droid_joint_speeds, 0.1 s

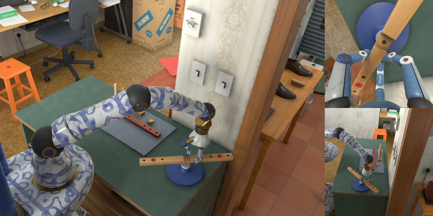R joints 36 60 8 62 -9 62 -71, 560 -318 92, -6 0 -100, 72 69 -4, 23, tips 0 -30 147, 11 10 143, -9 10 143. Torso joints 580. Base. Camera -348 -728 1114, 65 44 -61, 61 -79 8

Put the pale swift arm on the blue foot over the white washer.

[0.01, 0.00, 0.00, 0.07, 0.00, -0.07, 0.00, 0.94, 0.000, 0.000, 0.000, 0.000, 0.000, 0.000, 0.000, 0.000, 0.000, 0.000, 0.000, 0.000, 0.00]
